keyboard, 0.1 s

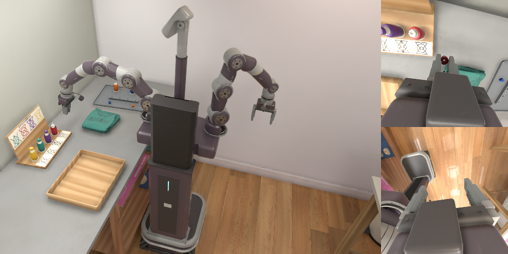R 473 1036 1380, 0 100 0, 97 0 -24, 94. L -683 1175 1541, -20 98 5, 25 0 97, 19. Base. Camera 1316, 4 63 78, 100 -7 0

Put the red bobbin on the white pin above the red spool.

L> a16 s18 q3 x6
